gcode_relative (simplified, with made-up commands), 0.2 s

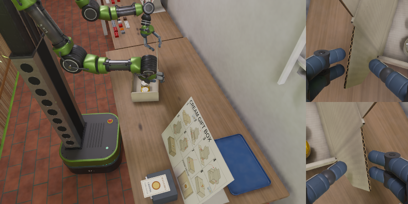R 572 -161 204, 45 45 -77, 89 -23 39, 27, tips 0 -22 145, 12 23 146, -12 22 146. L 577 149 206, 44 -46 -77, -90 -21 -38, 30, tips 0 24 146, 12 -23 147, -12 -23 147. Base. Camera 549 -1087 1052, -1 67 -74, 100 -4 -4

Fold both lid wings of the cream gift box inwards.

T1 G91 G1 X0.0 Y0.0 Z0.0 A0.0 B0.0 C0.0 S27.7
T1 M100 (thumb) 0.0 -1.4 1.2
T1 M100 (index) 0.0 0.9 1.2
T1 M100 (middle) 0.0 0.3 1.2
T2 G91 G1 X0.0 Y0.0 Z0.0 A0.0 B0.0 C0.0 S27.8
T2 M100 (thumb) 0.0 -2.6 0.0
T2 M100 (index) 0.0 1.5 0.0
T2 M100 (middle) 0.0 2.2 0.0
